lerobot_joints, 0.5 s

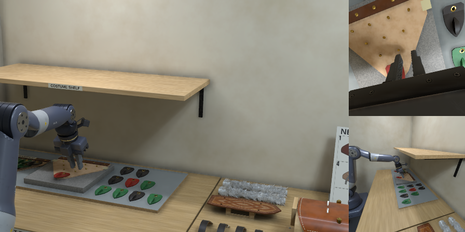R joints -6 26 70 -2 64 8, 602 46 74, 35 0 -94, -2 -100 0, 21. Torso joints 232. Base. Camera -804 -773 684, 92 30 -25, 31 -95 3
{"j1.pos": -5.7, "j2.pos": 26.1, "j3.pos": 69.6, "j4.pos": -2.5, "j5.pos": 63.6, "j6.pos": 7.7, "grip.pos": 19, "t1.pos": 231.6, "forward.pos": 0.0, "left.pos": 0.0, "turn_left.pos": 0.0}

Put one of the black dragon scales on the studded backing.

{"j1.pos": 7.6, "j2.pos": 30.5, "j3.pos": 66.2, "j4.pos": 1.6, "j5.pos": 59.9, "j6.pos": -4.1, "grip.pos": 19, "t1.pos": 231.7, "forward.pos": 0.0, "left.pos": -0.1, "turn_left.pos": 0.0}
